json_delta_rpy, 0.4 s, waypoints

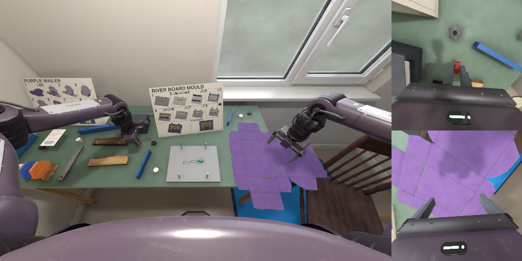R 440 -406 133, 0 0 -100, -85 -53 0, 110. L 531 331 57, 0 0 -100, -98 -19 0, 15. Base. Head 0 52. Camera 131 0 689, 61 0 -79, 0 -100 0

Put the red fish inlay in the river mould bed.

{"right": {"position": {"x": 0.1, "y": -0.3, "z": -0.5}, "rotation": {"roll": -0.1, "pitch": -0.3, "yaw": 0.1}}, "left": {"position": {"x": -19.6, "y": -54.5, "z": 15.8}, "rotation": {"roll": 0.0, "pitch": 0.0, "yaw": 32.1}, "grip": 0.11}, "base": {"forward": 0.2, "left": -0.1, "turn_left": 0.0}}
